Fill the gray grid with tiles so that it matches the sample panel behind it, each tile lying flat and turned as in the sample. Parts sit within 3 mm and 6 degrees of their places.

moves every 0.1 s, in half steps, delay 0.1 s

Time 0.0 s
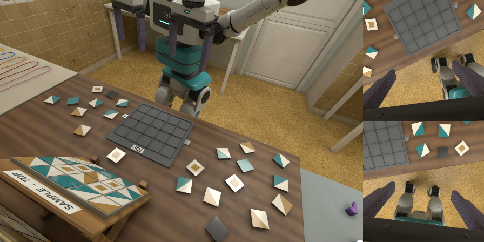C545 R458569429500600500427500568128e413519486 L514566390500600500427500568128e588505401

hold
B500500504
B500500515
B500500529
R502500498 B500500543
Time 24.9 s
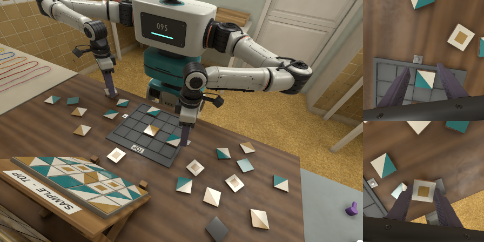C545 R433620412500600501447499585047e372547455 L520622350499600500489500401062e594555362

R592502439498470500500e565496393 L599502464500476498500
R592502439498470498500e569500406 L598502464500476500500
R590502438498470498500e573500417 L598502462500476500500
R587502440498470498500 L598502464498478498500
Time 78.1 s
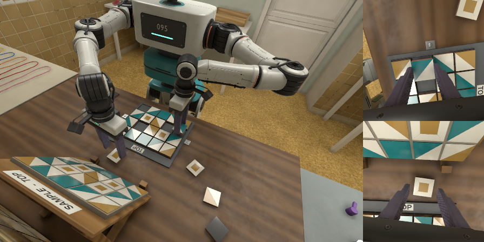C545 R455625334500600500414500552062e429554404 L513624364500600500458500409047e587555358

R500526500 L502522502
R500518500 L500514502
R500510500 L500508500
L500504500
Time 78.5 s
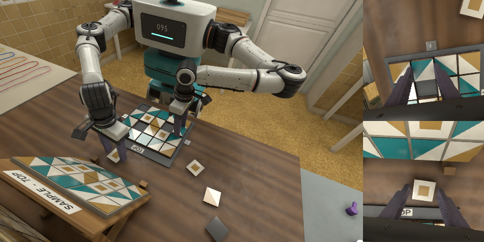C545 R455630333500600500414500551062e430557404 L513628364500600500458500409047e587557359

R500502500
R500502500500500500460 L500500500500500500515
R500500500500500500460
R500500500500500500460
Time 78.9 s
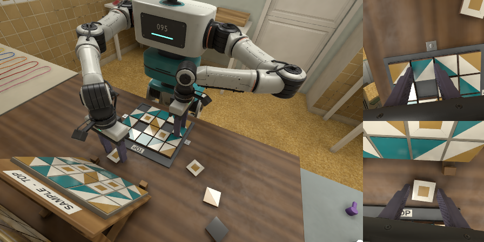C545 R455631334500600500414500551062e429557404 L513628364500600500458500409047e587558359

hold
R500500500500500500460
R500500500500500498490
R500496500500500500490 L500498500
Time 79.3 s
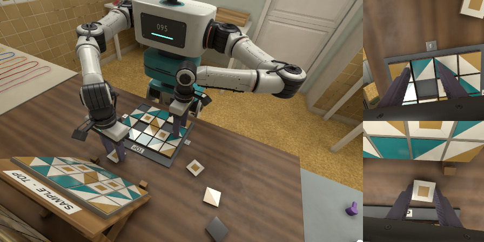C545 R455631333500600500414500551047e429557404 L513628364500600500458500409062e587558359

R500480500500500500490 L500488498500502500500
R503462505500498500500 L503478492500506500500
R508458522500496500500 L511474473500510500500
R517462542500496500500 L519478448500514500500
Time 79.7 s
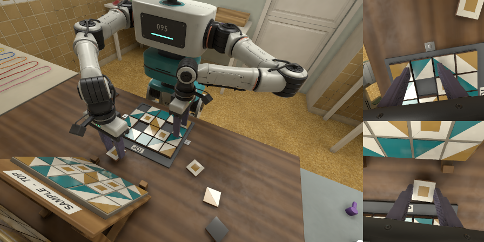C545 R456625334500600500414500551047e428555404 L513625363500600500455500411062e588557359

R527472566500494500500 L527484425500520500500
R536484583502494498500 L534490410500524500500
R541494594502494498500e452482518 L536496407500524500500
R543502595502492498500 L534502406498524500500
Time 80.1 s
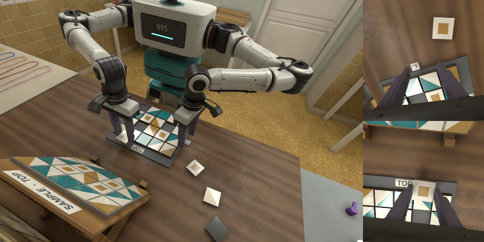C545 R463620350500600499412501547047e416550408 L519622345500600501441500419062e592555361

R538506586502494500500 L534506410498522500500
R529506568504496501500 L530508420498516500500
R519504546 L522506441498510500500
R512504526502498498500 L512504466498508500500
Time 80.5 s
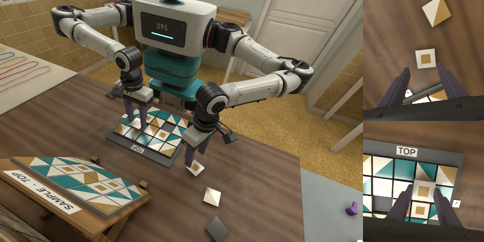C545 R470621367500600500410500543047e410548411 L526623327500600501430500428062e593555362

R506502511 L505502485
hold
R502500500
hold
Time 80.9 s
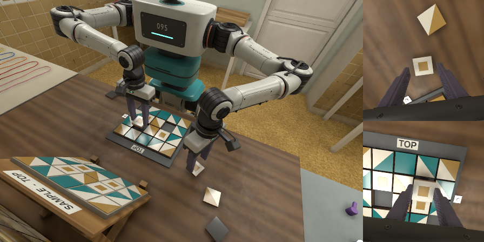C545 R471622369500600500410500543047e409548411 L527623324500600500428500430062e592556361

R500500500
hold
R500508500 L500508500
R500520500 L500524502
R500526500 L500532502
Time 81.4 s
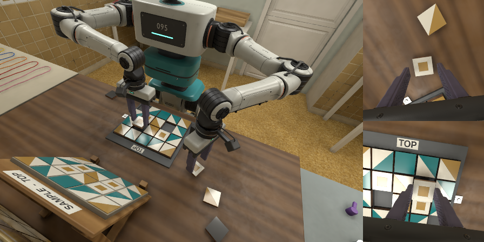C545 R472623369500600500409500543047e409548411 L527624324500600500429500430062e593556361

R500524500 L500528502
R500516502 L500520500
R500510500 L500514500
R500506500 L500508500
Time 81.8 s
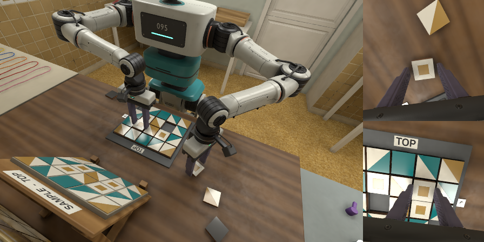C545 R472628369500600500409500543047e409551411 L527630324500600500428500430062e592558361

L500504500
hold
R498500500500500500515 L500500500500500500460
L500500500500500500460
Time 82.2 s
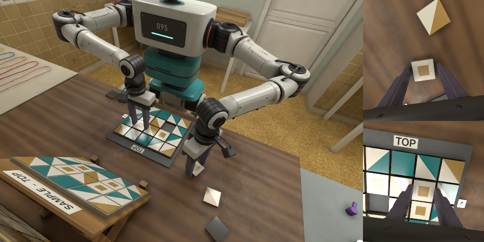C545 R472628369500600500409500543047e409551411 L527631324500600500428500430062e592558361

R500500500 L500498500500500500460
L500498500500500500460
R500498500500500500528 L498496500500498500490
R500488500 L498480502500498500490
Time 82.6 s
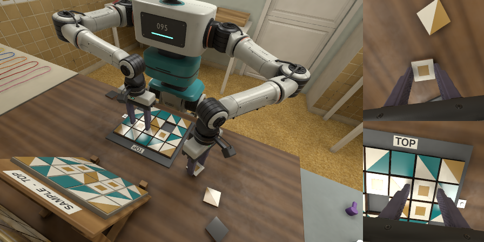C545 R471628369500600500410500543072e409551411 L527631324500600500429500430047e592558361

R495476503 L497462504500498500490
R480468511 L494458511500494500500
R460466520 L488462522500492500500
R435468534 L480472533500490500500
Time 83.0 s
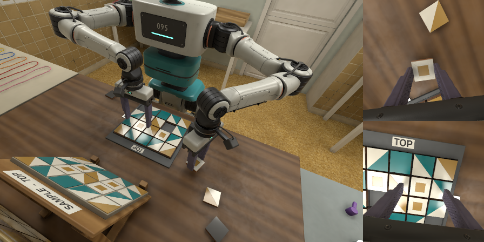C545 R468623371500600500409500543090e407549412 L526623326500600500431500427047e593556361

R418468543 L474484544500488498500e495488495
R411472546 L466492557500486500500
R408474549 L458498568502486500500
R406474549 L455500575502486500500
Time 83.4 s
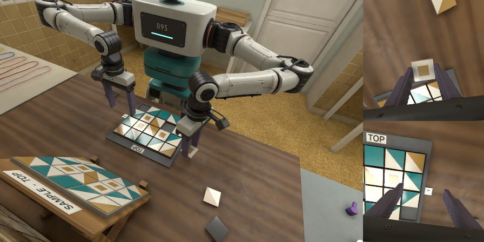C545 R450616380501600499409501542090e392545424 L520620337500600499439499421047e592554361

R406476549e437486583 L452500579502486500500
R406476549 L452502581502486500500
R406476549 L454504579502486500500
R404476549 L458504570500486500500
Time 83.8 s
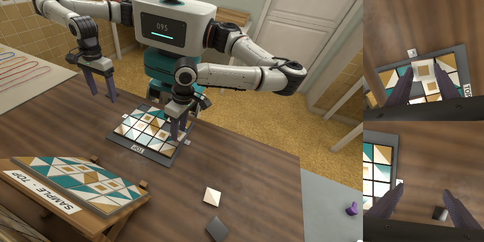C545 R430610392501600499409501542090e377543443 L509620355500600500448500415047e585555358

R409476547 L464504559500488500500e464496484
R422478541 L474504546502490500500
R435482534 L480502535502492500500
R455488523 L486502524502494502500
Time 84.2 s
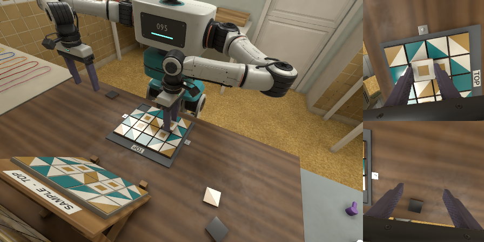C545 R411605402501600499409501542090e370544463 L502621367500600500455500411047e577555354

R476494512 L491502515500496502500
R489498504 L497500506500498500500
hold
hold
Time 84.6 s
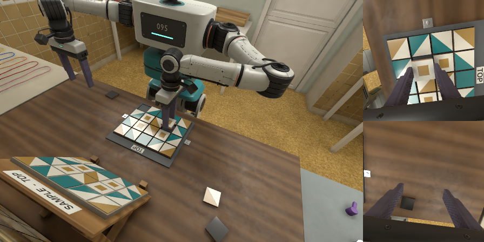C545 R406604404501600500409501542090e368545469 L501622370500600500458500409047e574555354

R500500500
L500502500
L500514500
L500524502
L500526500
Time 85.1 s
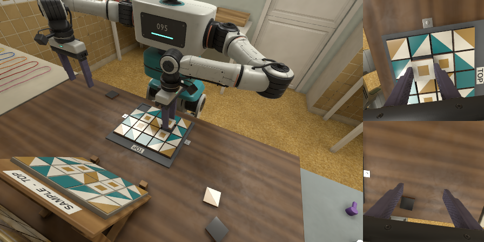C545 R406604404500600500409500543090e368545469 L501623370500600500458500409047e574556354

L502522500
L500514500
L500508502500500500515
L500504500
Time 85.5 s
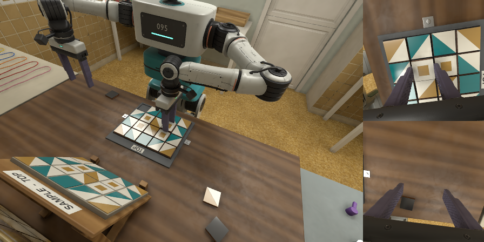C545 R406604404500600500409500543090e368545469 L501628370500600500458500409047e574558354

hold
hold
L500498500
L500488498
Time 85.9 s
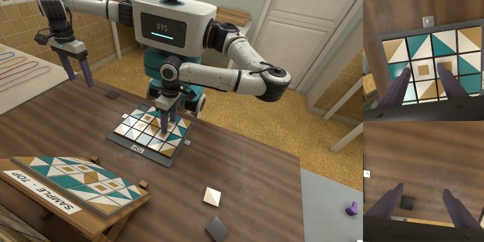C545 R406604404500600500409500543090e368545469 L501628370500600500458500409062e574558354

L503478494
L515474474
L529478450500498500500
L541484428
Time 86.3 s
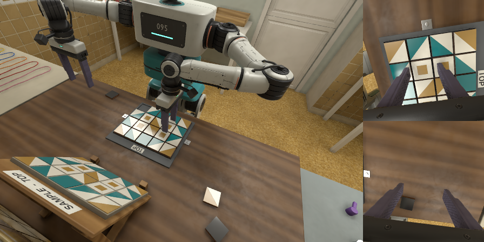C545 R406604404500600500409500543090e368545469 L502624367500600500458500409062e576556354

L549490413500498500500
L552496408500496500500
L552500408
L553500406498498500500e526492513
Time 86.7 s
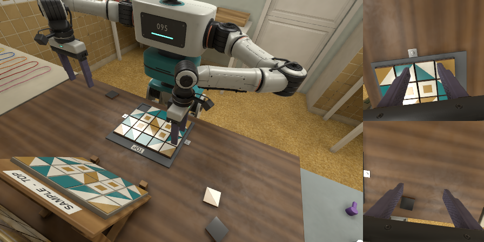C545 R406604404500600500409500543090e368545469 L512622349500600501460500409062e587555358

L553500406498496500500
L552502408
L552502408498498500500
L550502407498498500500
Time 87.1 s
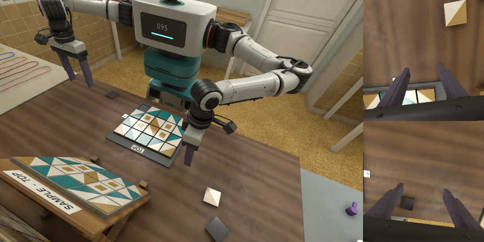C545 R406604404500600500409500543090e368545469 L524622328500600501461500408062e591555361

L550504407498496498500
L547504413
L544504422
L530504444
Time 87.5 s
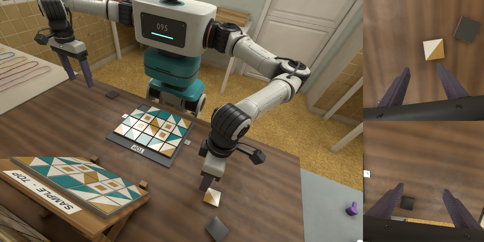C545 R406604404500600500409500543090e368545469 L535622307500600501463501407062e589555359

L516504466
L505502485
L501500496498498500500
L500500500
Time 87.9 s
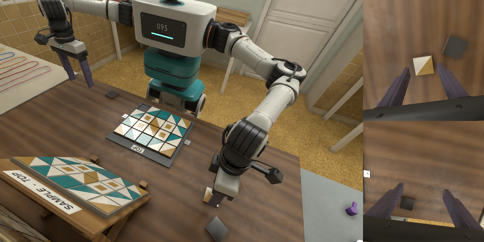C545 R406604404500600500409500543090e368545469 L539623299500600501463501407062e586556358

hold
L500504500
L500516500
L500528502
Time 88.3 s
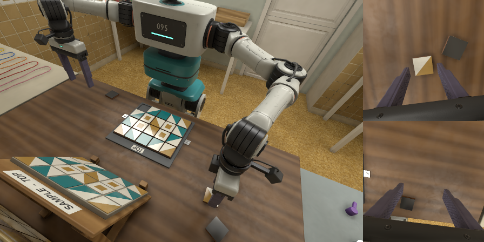C545 R406604404500600500409500543090e368545469 L539623299500600500464500407062e586556358

L500530502
L500526500
L500518500
L498510500
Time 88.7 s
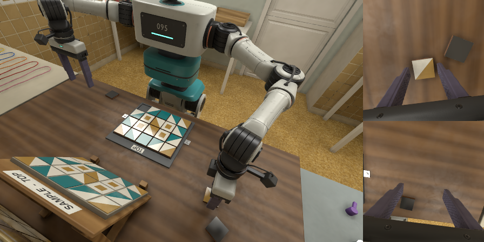C545 R406604404500600500409500543090e368545469 L539629299500600500464500407062e586558358

L500506500
hold
hold
L500500500500500500460
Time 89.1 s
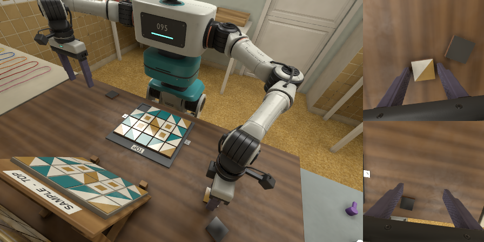C545 R406604404500600500409500543090e368545469 L539631299500600500464500407062e586559358

L500500500500500500460
L500500500500500500460
hold
L500500500500500500460
L500500500500500500490
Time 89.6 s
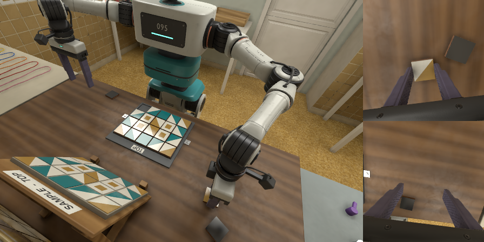C545 R406604404500600500409500543090e368545469 L539631299500600500464500407047e586559358

L500496500500502500490
L500478502500508500490
L495460507500518500500
L481458525500528500500
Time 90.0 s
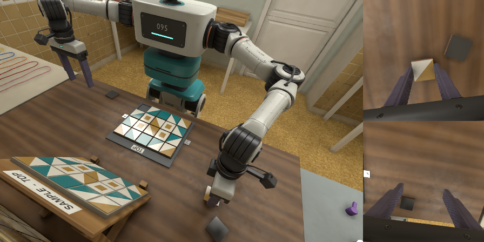C545 R406604404500600500409500543090e368545469 L539628299500600500460500408047e586558358

L465462549500536500500
L449472570500538500500e513484504
L439482583502538500500
L436494588502538500500
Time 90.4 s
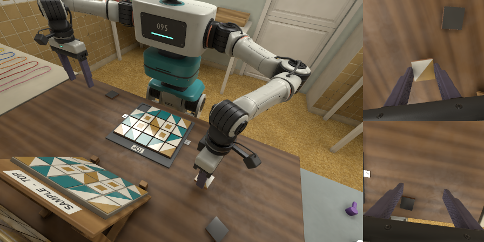C545 R406604404500600500409500543090e368545469 L531621312500600499437499423047e589555359

L436498590502538500500
L435500592502538500500
L434500590502538500500
L436502590502538500500
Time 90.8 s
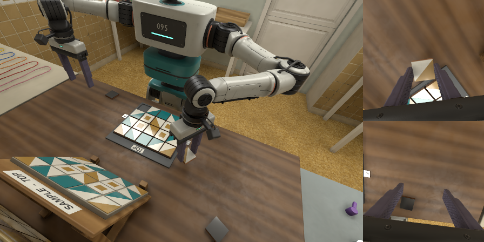C545 R406604404500600500409500543090e368545469 L517620332500600499417499445047e588554359

L436502590502538500500e461496481
L436500590502538500500e452494482
L434500590502538500500
L434500590502538500500
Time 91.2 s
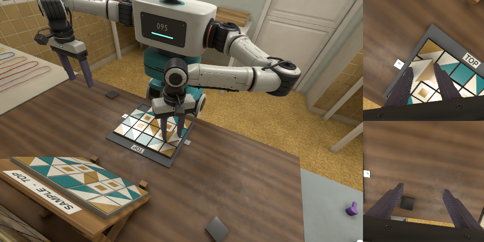C545 R406604404500600500409500543090e368545469 L503620352500600499404500472047e579554355

L436500590502538500500
L438502591502538500500
L436502588502538500500
L436502588502538502500
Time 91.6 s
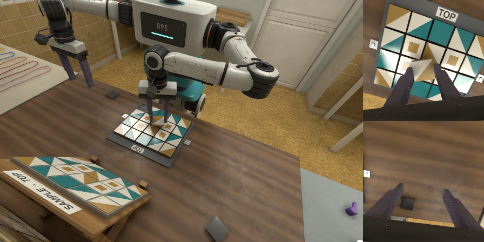C545 R406604404500600500409500543090e368545469 L489621373501600500400501501047e562555351

L436504588502538502500e404496502
L441504585500538500500
L446502576500536500500
L460502554502530502500
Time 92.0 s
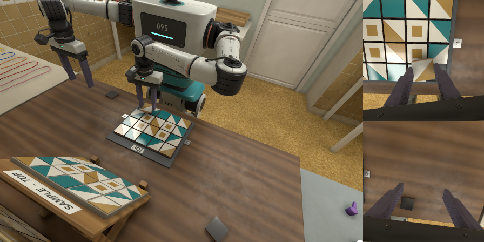C545 R406604404500600500409500543090e369545469 L475621392501600499405501530047e541554352

L478502531502520502500
L492500513502510502500
hold
L500500500500500500500
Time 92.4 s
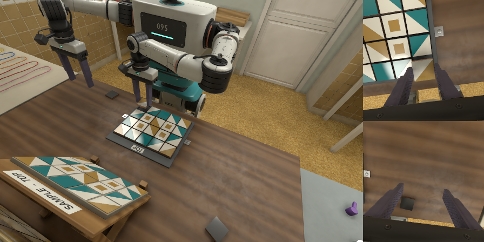C545 R406604404500600500409500542090e368545469 L471622399500600500410500543047e532555354

hold
L500502498
L500512498
L500524500
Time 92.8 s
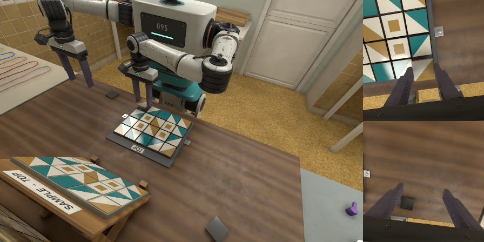C545 R406604404500600500409500543090e368545469 L471622398500600500409500542047e532555354

L498526500
L498522500
L500514500
L500508500500500500515
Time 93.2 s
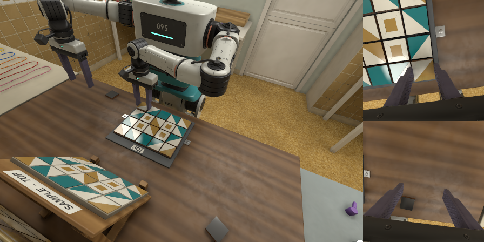C545 R406604404500600500409500543090e368545469 L471627398500600500409500542047e532558354

L500504500
hold
hold
hold
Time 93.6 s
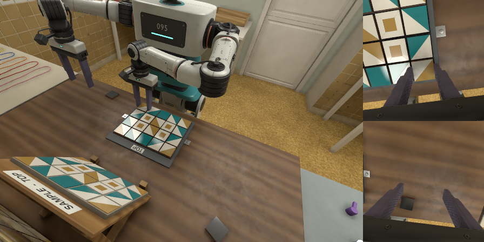C545 R406604404500600500409500543090e368545469 L471628398500600500409500542057e532558354

hold
L500498500500500500528
L502488500500502500500
L505476497500504500500
